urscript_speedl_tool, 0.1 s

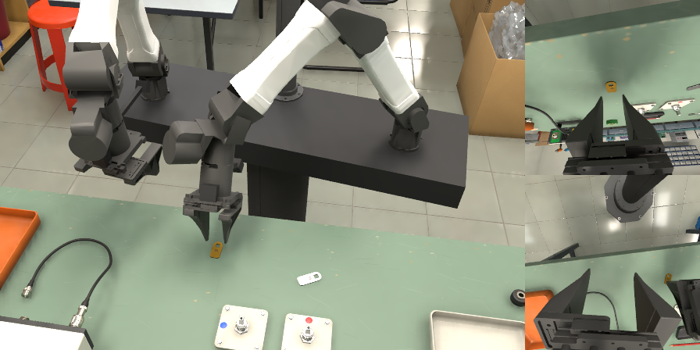R -242 684 730, 6 100 3, 93 -4 -36, 75. L -87 758 615, -10 81 -57, 98 -2 -19, 34. Camera 792, 0 70 72, 100 0 0

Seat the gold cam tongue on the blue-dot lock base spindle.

speedl(in_tool([0.000, 0.000, 0.000, 0.00, 0.00, 0.00]), a=5) # right
rq_move(0) # right
speedl(in_tool([0.030, -0.002, 0.044, 0.00, 0.00, 0.00]), a=5) # left
rq_move(140) # left
